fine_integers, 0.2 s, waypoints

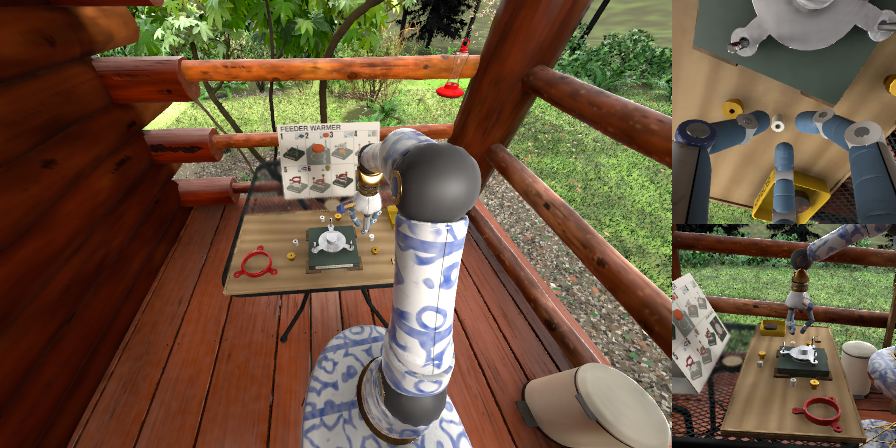R 505 -47 829, 1 -1 -100, 98 -20 1, 26, tips 0 -22 145, 17 10 145, -18 10 145. Camera 19 136 1378, 67 -12 -73, -18 -98 0
50455,-4739,82860,24293,19748,57,2594,0,-2244,14528,1741,976,14517,-1764,1046,14494

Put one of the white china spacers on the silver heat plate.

50868,-7980,80097,24715,19220,63,2726,0,-2178,14575,1727,968,14511,-1673,989,14461
